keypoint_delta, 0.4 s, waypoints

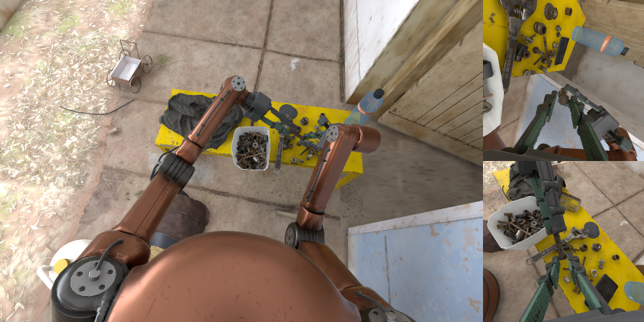R 258 808 403, -31 85 42, 48 -24 84, 20. L 184 787 440, 83 43 -36, 48 -88 6, 31. Camera 1421, 0 93 36, 100 0 0

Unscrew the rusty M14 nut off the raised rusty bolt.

R500500500510495516491504483 L500500499493512500507487501
